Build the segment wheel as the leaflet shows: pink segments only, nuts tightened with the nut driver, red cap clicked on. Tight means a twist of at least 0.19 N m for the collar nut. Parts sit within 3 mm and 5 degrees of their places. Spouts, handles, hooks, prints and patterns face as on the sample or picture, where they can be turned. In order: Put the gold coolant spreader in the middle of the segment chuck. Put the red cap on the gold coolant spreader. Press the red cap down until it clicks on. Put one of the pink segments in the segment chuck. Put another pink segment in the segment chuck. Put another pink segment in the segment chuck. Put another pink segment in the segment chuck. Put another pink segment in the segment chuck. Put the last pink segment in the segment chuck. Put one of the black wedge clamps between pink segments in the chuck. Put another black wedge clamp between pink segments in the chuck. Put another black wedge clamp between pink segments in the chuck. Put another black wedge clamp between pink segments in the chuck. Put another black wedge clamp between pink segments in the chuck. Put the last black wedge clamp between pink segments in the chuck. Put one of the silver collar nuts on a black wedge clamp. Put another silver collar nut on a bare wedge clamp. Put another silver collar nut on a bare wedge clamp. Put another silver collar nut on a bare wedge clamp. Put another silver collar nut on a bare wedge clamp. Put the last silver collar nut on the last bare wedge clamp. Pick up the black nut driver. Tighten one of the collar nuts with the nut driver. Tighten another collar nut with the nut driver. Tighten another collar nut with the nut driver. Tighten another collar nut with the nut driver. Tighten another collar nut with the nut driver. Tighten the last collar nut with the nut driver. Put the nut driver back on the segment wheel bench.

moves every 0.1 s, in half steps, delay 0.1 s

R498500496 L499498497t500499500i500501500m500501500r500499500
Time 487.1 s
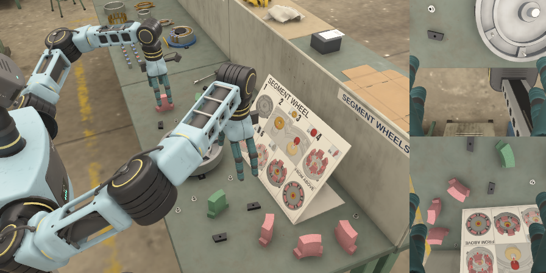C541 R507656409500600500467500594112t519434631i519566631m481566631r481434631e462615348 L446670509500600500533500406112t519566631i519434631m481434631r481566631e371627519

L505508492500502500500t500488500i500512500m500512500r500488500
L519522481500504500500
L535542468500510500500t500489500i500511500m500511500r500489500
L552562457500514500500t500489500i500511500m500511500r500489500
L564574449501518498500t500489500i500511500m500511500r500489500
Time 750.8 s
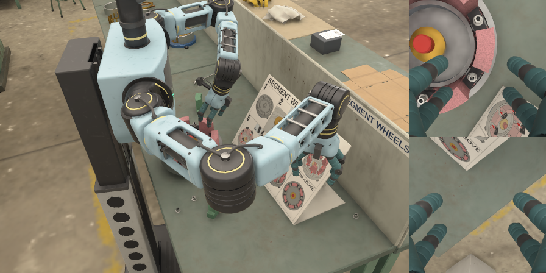C541 R556669405500600500591500460069t519458631i519543631m481542631r481457631e499615353 L489691499473595518553499585057t519536631i519463631m481464631r481536631e501623562

L498500501494464490500e479496528
hold
hold
hold
hold
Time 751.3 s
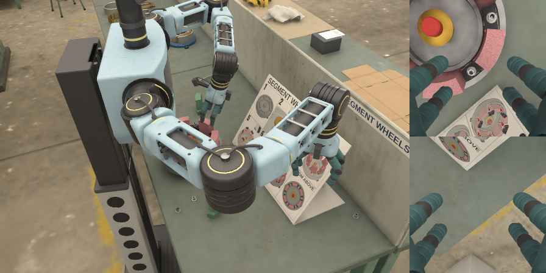C541 R556669405500600500591500460069t519458631i519543631m481542631r481457631e499615353 L489691499475596509534500594057t519537631i519463631m481464631r481536631e496621568

hold
B498498504
B493491514
B486481529
B479471543
B473463555
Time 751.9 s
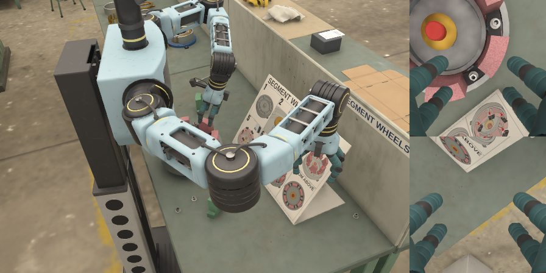C541 R556669407500600500593500463069t519458631i519543631m481542631r481457631e501615352 L486691498474596507530501595057t519537631i519463631m481464631r481536631e489621567

B469457565
B467453571
B466452573
B467453571
B469456566
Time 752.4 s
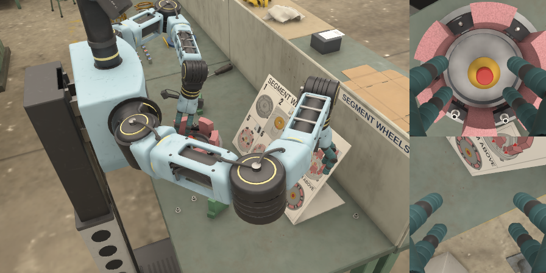C541 R553669412500600500599500487069t519458631i519543631m481542631r481457631e513615347 L463691483474596502507500600057t519537631i519463631m481464631r481536631e451621552

B473461558
B478469547
B484479534
B491489518
hold
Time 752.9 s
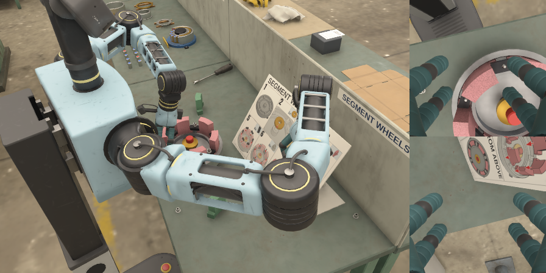C541 R550669416500600501600500506069t519458631i519543631m481542631r481457631e524615345 L448690468474596497487500599057t519537631i519463631m481464631r481536631e422621533

R497498506499500499500
hold
hold
R495498493
hold
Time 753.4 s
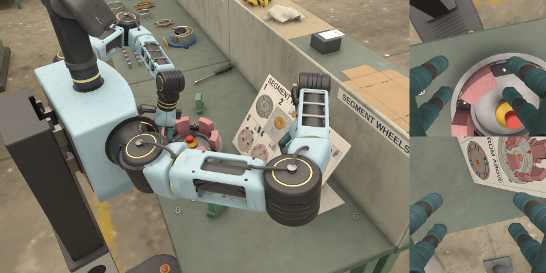C541 R550669417500600500600500507069t519458631i519543631m481542631r481457631e524615345 L448691468474596496486500599057t519537631i519463631m481464631r481536631e421621532

hold
hold
L512500481500504500500
L525500458500510500500
L545514425500518500500
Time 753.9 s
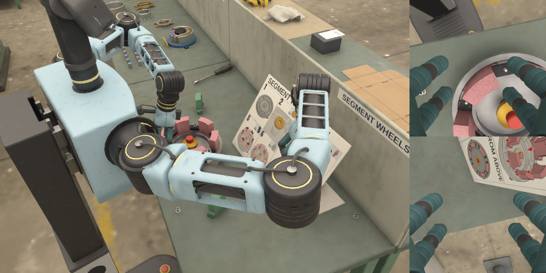C541 R550669417500600500600500507069t519458631i519543631m481542631r481457631e524615344 L448691468474596496486500599057t519537631i519463631m481464631r481536631e422621532

L560534403500524500500
L569556390500530500500
L570570386499534499500e618544389
L561578396500532497500
L549580412498528496500
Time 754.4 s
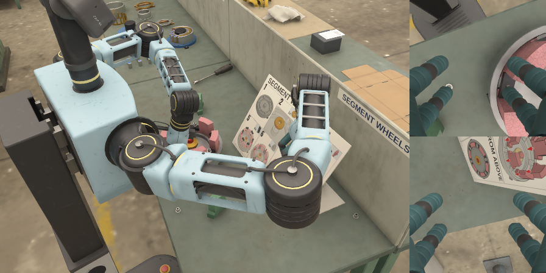C541 R550669417500600500600500507069t519458631i519543631m481542631r481457631e524615344 L459698451472596501503499600057t519536631i519463631m481464631r481536631e443627517

L533576439498522496500
L521566462498516496500
L510546482
L504526493
L500512497499502499500
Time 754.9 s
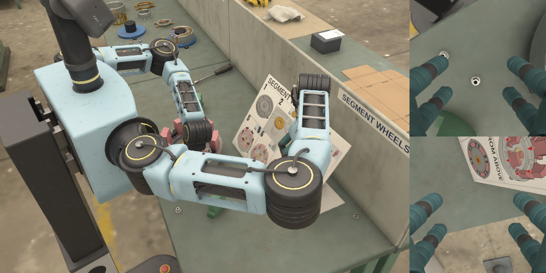C541 R550669417500600500600500507069t519458631i519543631m481542631r481457631e524615344 L467711438474596505517500599057t519537631i519463631m481464631r481536631e453635503

L499504499
hold
hold
L499508501500506500500t500494500i500506500m500506500r500494500
L501516501500514500500t500488500i500512500m500512500r500488500
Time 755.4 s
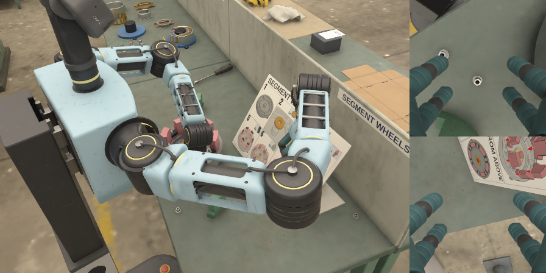C541 R550669417500600500600500507069t519458631i519543631m481542631r481457631e524615344 L467713438474596505518500598057t519536631i519463632m481464631r481536631e453636502

L501526501500518500500t500488500i500512500m500512500r500488500
L501530501500522500500t500488500i500513500m500512500r500488500
L503534503501522499500t500498500i500504499m500503499r500497499
L503536503500522497500t500496499i500507498m500506498r500494498
L501536501500516497500t500499499i500503499m500502499r500498499
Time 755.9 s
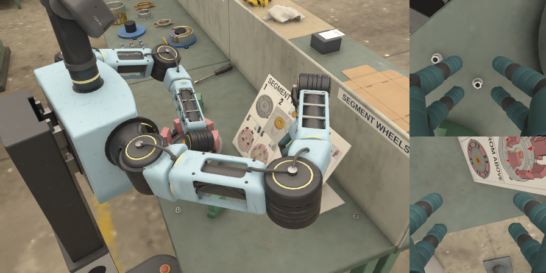C541 R550669417500600500600500507069t519458631i519543631m481542631r481457631e524615344 L468718438474596508530500595029t519523631i519477631m481477631r481523631e454638500

L500534500499512499500t500496499i500506499m500506499r500494499
L499530501
L499526501t500497501i500502501m500502501r500498501
L497520500t500499500i500502500m500501500r500499500
L497516500t500498500i500503500m500503500r500497500
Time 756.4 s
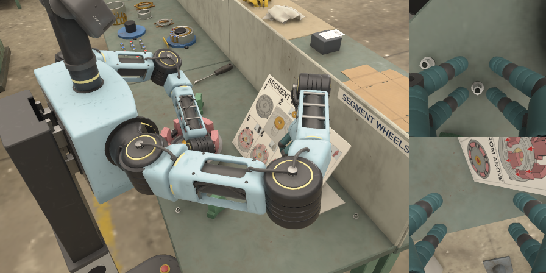C541 R550669417500600500600500507069t519458631i519543631m481542631r481457631e524615344 L468725439476597509537500593020t519519631i519483631m481482630r481518630e454641498

Lt500499500i500501500m500501500r500499500
Lt500498500i500504499m500503499r500497499
Lt500499500i500501500m500501500r500499500
Lt500500501i500498501m500499501r500501501
Lm500498501r500502501
hold
Lt500495500i500505500m500504500r500496500
Lt500494500i500505500
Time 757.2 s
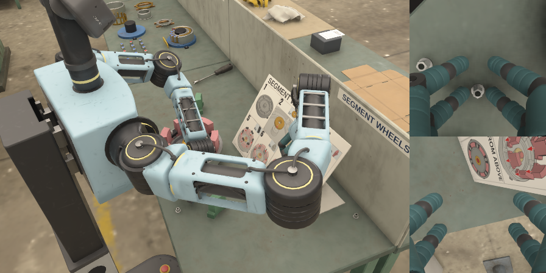C541 R550669417500600500600500507069t519458631i519543631m481542631r481457631e524615344 L468726438476597509537500593018t519517631i519483631m481483631r481517631e454642498

L497500500t500494500i500505500
Lt500494500i500505500m500504500r500496500
Lt500494500i500505500m500504501r500496501
Lt500494500i500505500
Li500505500m500499500r500501500
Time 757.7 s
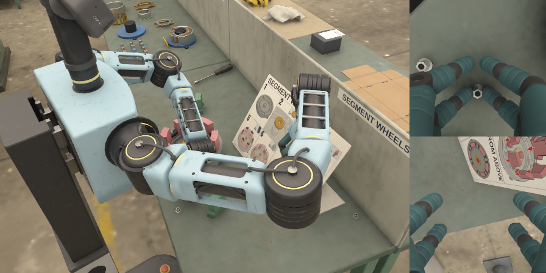C541 R550669417500600500600500507069t519458631i519543631m481542631r481457631e524615344 L468726438476597509537500593002t519508631i519490631m481488631r481512631e454642498

Lt500497498i500504498m500505497r500494497
Lt500490494i500516491m500518491r500482491
Lt500495497i500508496m500511496r500489496
Lt500498499i500503498m500505498r500495498
hold
Lt500499499m500505498r500495498
L499500501t500511500i500491500
Lt500514500i500492500
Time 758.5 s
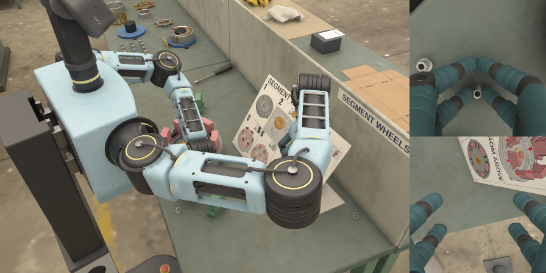C541 R550669417500600500600500507069t519458631i519543631m481542631r481457631e524615344 L468726438476597509537500593000t519505631i519493630m481489631r481511631e454642498

Lt500515501i500491501
L497500500t500518501i500490501
Lt500516500i500489501
Li500489500
Li500489500
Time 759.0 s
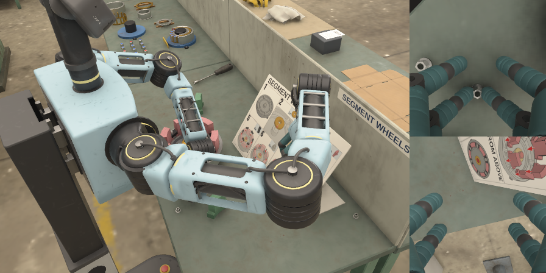C541 R550669417500600500600500507069t519458631i519543631m481542631r481457631e524615344 L468727439476597509537500593032t519528631i519480631m481489631r481511631e454642498

Li500489500
hold
hold
hold
L499476501
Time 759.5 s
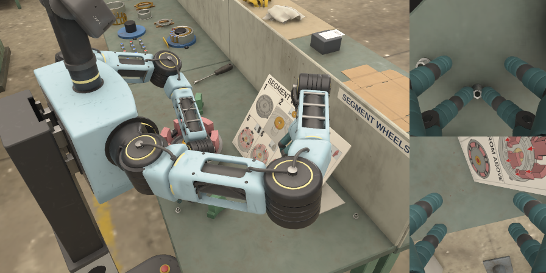C541 R550669417500600500600500507069t519458631i519543631m481542631r481457631e524615344 L468727438476597509537500593051t519534631i519467631m481489631r481511631e454642497

L497452503500498500500
L495420512500494500500e500454527
L490398526501490501500e493438544
L484384548500484500500
L478378569500482500500
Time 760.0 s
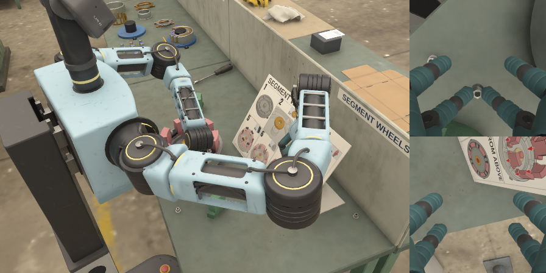C541 R550669416500600500600500507069t519458631i519543631m481542631r481457631e524615344 L468714440476597508534500594051t519534631i519466631m481489631r481511631e454636501

L472388588500480500500
L469404601501482501500
L467434602501482501500
L471464595501486501500
L477498574501488501500
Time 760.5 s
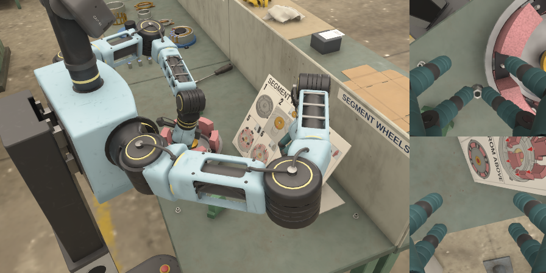C541 R550669417500600500600500507069t519458631i519543631m481542631r481457631e524615344 L463696458476597505522500598051t519534631i519466631m481489631r481511631e443624518

L484520550
L490524529
hold
hold
hold
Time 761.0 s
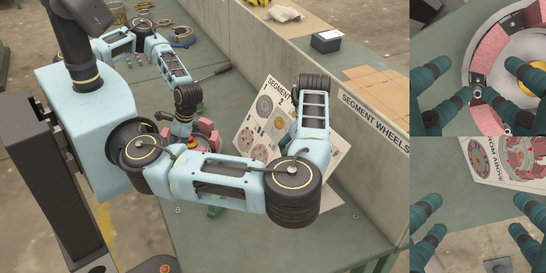C541 R550669417500600500600500507069t519458631i519543631m481542631r481457631e524615344 L461698466475597505518500598051t519534631i519466631m481489631r481511631e435624525

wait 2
L497504500
L497508500
L497512500
L497514500
L497514500
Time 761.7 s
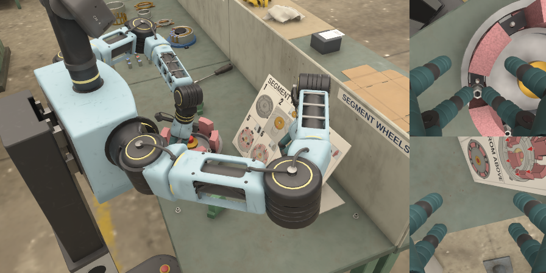C541 R550669417500600500600500507069t519458631i519543631m481542631r481457631e524615344 L461699466475597505518500598051t519534631i519466631m481489631r481511631e435625525

L497514500
L497514500e503502497
L497514500e503502497
L497514500e504504496
L497516500e503508497
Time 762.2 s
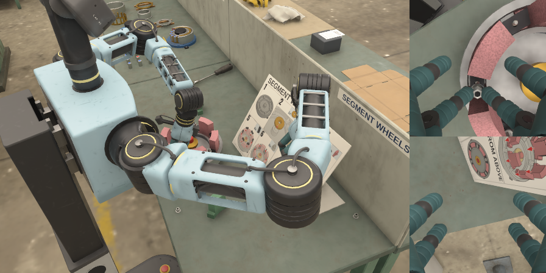C541 R550669417500600500600500507069t519458631i519543631m481542631r481457631e524615344 L461702466475597505518500598051t519534631i519466631m481489631r481511631e435626524

L497514500e501508499
L497514500e501508499
L497514500e501508499
L497514500e501508499
L497514500e500508500
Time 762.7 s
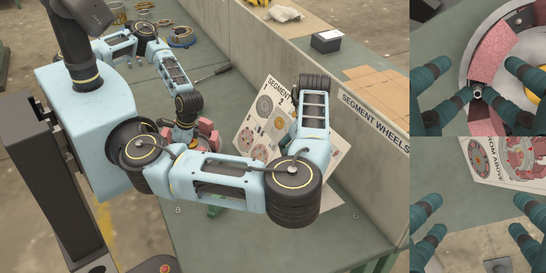C541 R550669417500600500600500507069t519458631i519543631m481542631r481457631e524615344 L461705466475597505518500598051t519534631i519466631m481489631r481511631e436627524

L497514500e501506499
Le501504499
hold
L497500500
hold
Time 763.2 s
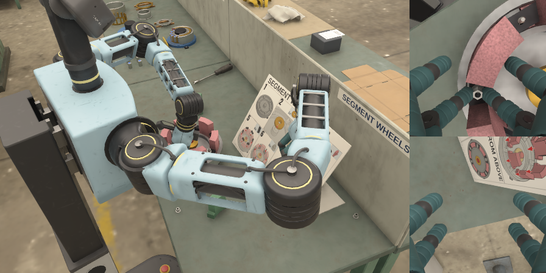C541 R550669417500600500600500507069t519458631i519543631m481542631r481457631e524615344 L461707466475597505518500598051t519534631i519466631m481489631r481511631e436628524

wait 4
Lr500495498
Lm500502499r500498499
Lm500499500r500501500
Lt500503500i500497500m500497500r500503500
L497496500t500505500i500495500m500495500r500505500
L497490500t500509500i500491500m500481500r500519500
L497470500t500504500i500496500m500477500r500523500
L498448496499498501500t500499500i500501500
L504434471500488503500t500496500
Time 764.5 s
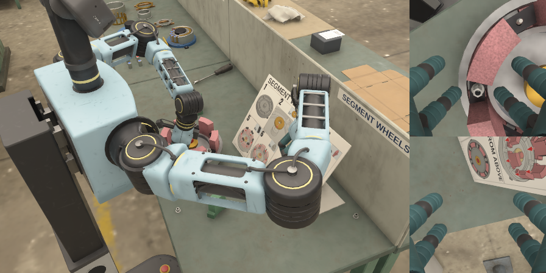C541 R550669417500600500600500507069t519458631i519543631m481542631r481457631e524615344 L461705466475597505518500598065t519541631i519460631m481471631r481530631e436627524

L511432440500474506500
L518452398500458508500t500498500
L525478367499444513500e579516423
L530506350498436514500e581536409
L530526344497430516500e571544408
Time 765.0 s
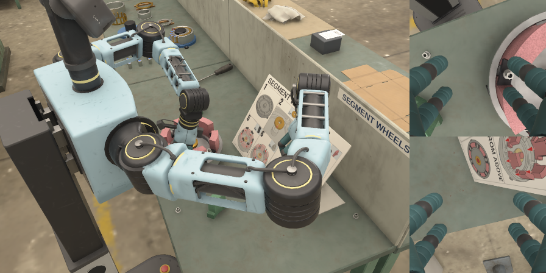C541 R550669417500600500600500507069t519458631i519543631m481542631r481457631e524615344 L464695450469595499495500600058t519537631i519463631m481464631r481536631e443626518

L527540350495430514500
L523550360494434513500
L520556378493442510500
L516560399493452507500
L512560427493464505500
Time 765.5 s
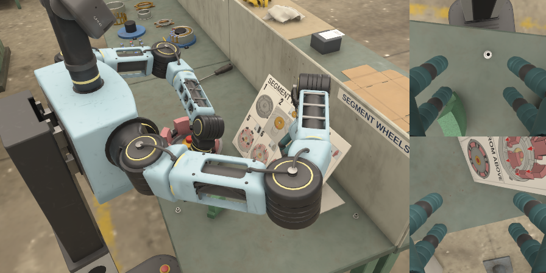C541 R550669417500600500600500507069t519458631i519543631m481542631r481457631e524615344 L470704423464592482454499589058t519537631i519463631m481464631r481537631e455635500

L507556453496474502500
L503540476497484500500
L499524489
L498510496499496499500
hold
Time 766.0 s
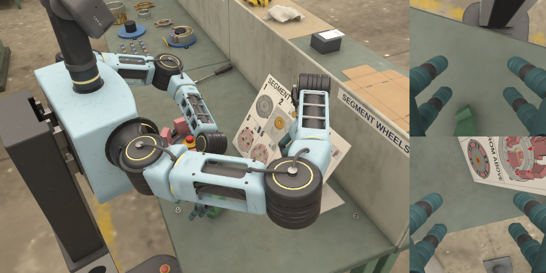C541 R550669417500600500600500507069t519458631i519543631m481542631r481457631e524615344 L471712414465590475441499581058t519537631i519463631m481464631r481537631e456642494

hold
hold
B500500501
B496501511
B490503527
B484504545
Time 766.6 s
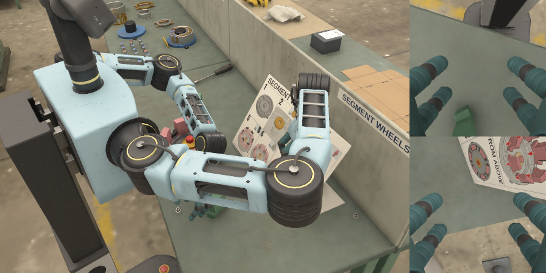C541 R550669419500600500600500509069t519458631i519543631m481542631r481457631e525615345 L471712415466590474439500580058t519537631i519463631m481464631r481537631e454643494

B481505556
B480505559
B482505553
B486504540
B492502522
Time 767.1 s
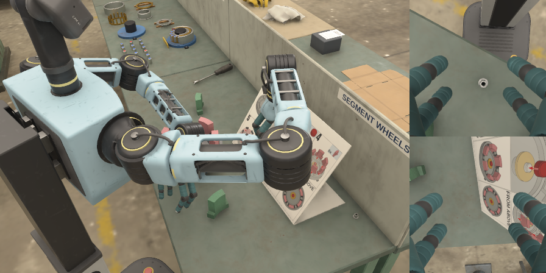C541 R535669442501600500596499529069t519458631i519543631m481542631r481457631e526615364 L458712422472590468425500566058t519537631i519463631m481464631r481537631e429643497

hold
hold
hold
hold
hold
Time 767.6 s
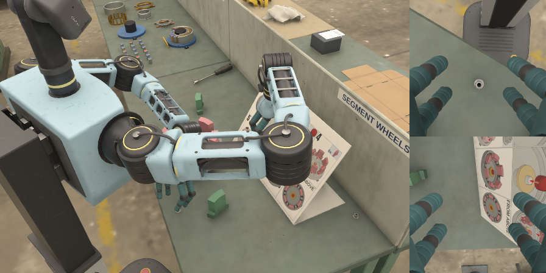C541 R534669444500600500595500531069t519458631i519543631m481542631r481457631e526615368 L458712423472590467424500565058t519537631i519463631m481464631r481537631e424643496

hold
hold
hold
L500508500500488500500t500493500i500507499m500507500r500493500
L499516498500476500500t500488500i500512499m500512500r500488500
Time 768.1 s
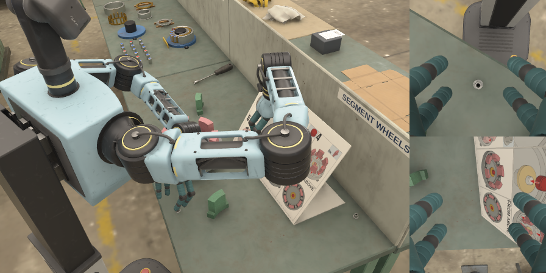C541 R534669444500600500595500531069t519458631i519543631m481542631r481457631e526615368 L457712423473590467423500564057t519537631i519463631m481464631r481536631e423643496

L497526499500464500500t500488500i500512500m500512500r500488500
L498532501500460500500t500488500i500512500m500512500r500488500
L500534500500458500500t500496500
L502536499500460500500t500497499i500505499m500505499r500494499
L502534499500468500500t500496500i500504500m500504500r500496500
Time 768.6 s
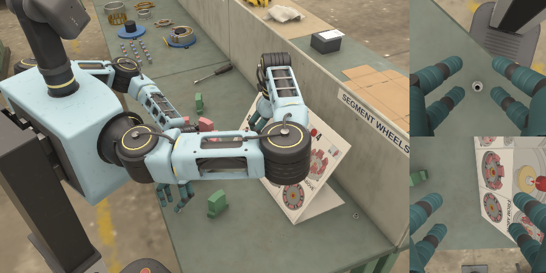C541 R533669444500600500595500531069t519458631i519543631m481542631r481457631e526615368 L458718423481590462411500545027t519522631i519478631m481479631r481521631e421646498

L500534500500476500500t500497499i500503499m500503499r500497499
L498530501t500497500i500504499m500504499r500496499
L498528501t500500501i500501500m500501500r500499500
L497522499t500498500i500503499m500503499r500496499
L497516499t500499500i500500501m500500501r500499500
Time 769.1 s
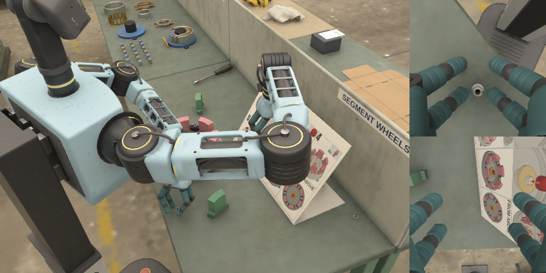C541 R533669444500600500595500531069t519458631i519543631m481542631r481457631e526615368 L459724423485590460405499533020t519519631i519482630m481483630r481517630e418649499

Lt500497499i500504499m500503499r500496499
Lt500499500i500500501m500500501r500500501
Lt500498500i500503500m500503500r500497500
Lt500501501i500499501m500498501r500503501
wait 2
Lt500495500i500504500m500504500r500496500
L497500499m500504500r500496500
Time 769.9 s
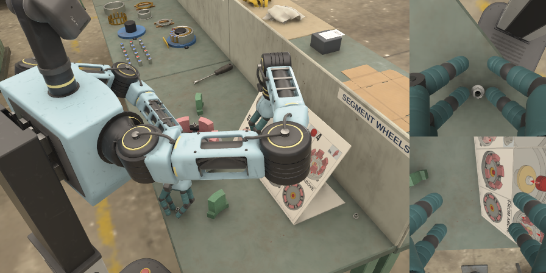C541 R533669444500600500595500531069t519458631i519543631m481542631r481457631e526615368 L458726423486590460405499532017t519517631i519483631m481483631r481517631e418650498

Lt500495500m500504500
Lt500495500i500504500m500504500r500496500
Lt500495500i500504500m500504500r500496500
Lt500495500i500504500m500504500
Lt500495500i500504500m500499500r500501500
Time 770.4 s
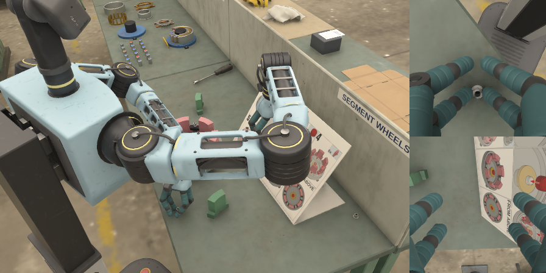C541 R533669444500600500595500531069t519458631i519543631m481542631r481457631e526615368 L458726422486590460405499532004t519509631i519489631m481488631r481512631e418650498

Li500504500m500499500
Li500504500
Li500501499m500502499r500498499
Lt500496498i500505498m500506498r500494498
L498500501
Lt500496498
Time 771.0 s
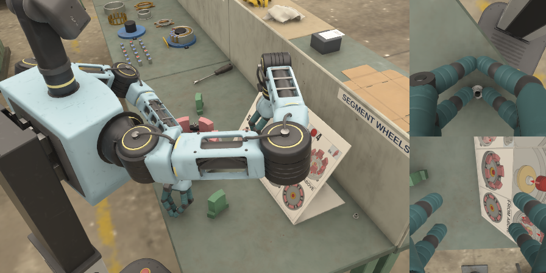C541 R533669444500600500595500531069t519458631i519543631m481542631r481457631e526615368 L458726422486590460405499532000t519505631i519492631m481488631r481512631e418650498

hold
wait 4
Lt500506500i500493500
Lt500513500
Lt500513500i500492500
Lt500515500i500491500
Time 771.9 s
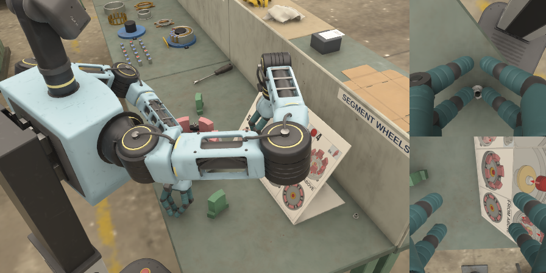C541 R533669444500600500595500531069t519458631i519543631m481542631r481457631e526615368 L459726423486590460405499532009t519512631i519487631m481489631r481512630e418650498

Lt500517500i500490500
Lt500516500i500490500
Li500489500
Li500489500
hold
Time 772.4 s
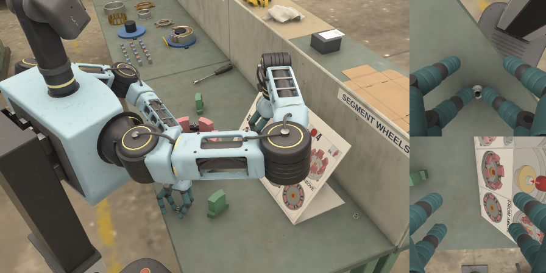C541 R533669444500600500595500531069t519458631i519543631m481542631r481457631e526615368 L459726423486590460405499532043t519533631i519474631m481489631r481512630e418650498

hold
hold
L496476501500498500500e503482508
L496452505500494500500
L494420519500488500500
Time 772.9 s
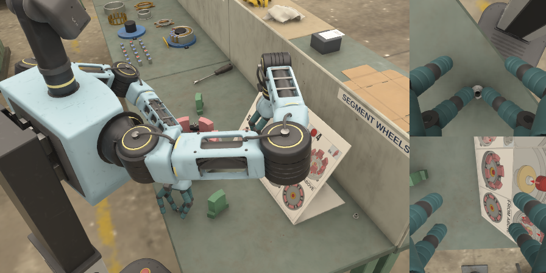C541 R534669444500600500595500531069t519458631i519543631m481542631r481457631e526615368 L458724423486590460405499532050t519534631i519468631m481489631r481512630e418650498

L490400538500480500500
L485388566500470500500
L479386590500462500500
L477392611500456500500e404430590
L474402625500454500500
